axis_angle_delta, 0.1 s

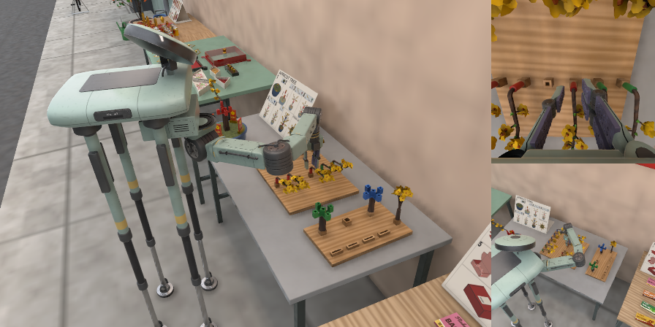R 677 85 90, -1 3 -100, 96 29 0, 30. Base. Camera 372 -1325 1070, 1 83 -56, 99 -7 -8

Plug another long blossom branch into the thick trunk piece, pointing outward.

position: -0.1 -0.1 -2.3; rotation: 0.73 0.33 0.60 0.3
base: 0.0 0.0 0.0
